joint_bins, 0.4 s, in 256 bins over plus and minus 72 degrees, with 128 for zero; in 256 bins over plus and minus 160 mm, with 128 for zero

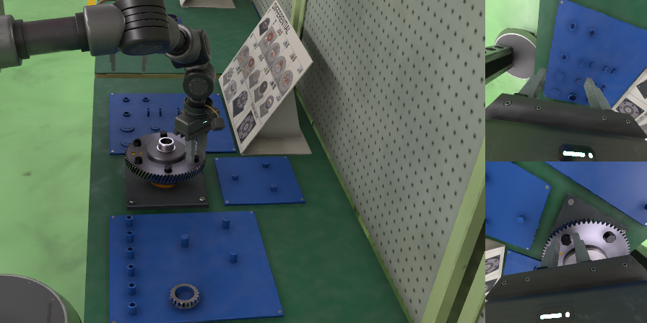R joints 101 1 -130 77 -53 19 -142, 584 -80 103, 0 0 -100, -77 -64 0, 27. L joints 104 46 -113 125 -74 1 80, 431 300 161, 0 0 -100, 100 4 0, 75. Torso joints 776. Base. Camera 396 -1419 987, 19 81 -55, 98 -17 9

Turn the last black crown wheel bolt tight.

128 128 128 128 128 128 127 23 128 128 128 128 128 128 128 173 128 128 128 128
